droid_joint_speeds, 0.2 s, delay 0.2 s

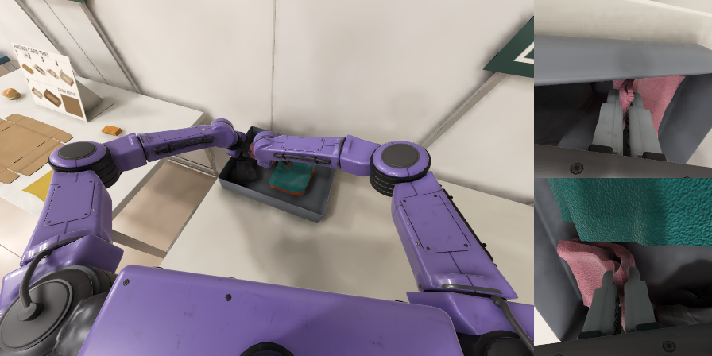R joints 91 1 66 72 -92 -70 24, 597 60 883, 46 2 -89, -86 23 -45, 11. L joints 85 42 76 88 -88 -54 -41, 623 157 883, 39 -25 -89, 86 -23 45, 9. Torso joints 783. Base. Head 7 57. Camera 119 9 1485, 54 7 -84, 12 -99 0

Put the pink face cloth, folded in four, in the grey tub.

[-0.01, 0.00, 0.01, -0.02, 0.07, 0.01, -0.04, 0.94, 0.00, 0.00, -0.01, -0.01, 0.05, -0.01, -0.03, 0.95, 0.000, 0.000, 0.000, 0.00, 0.00, 0.00]
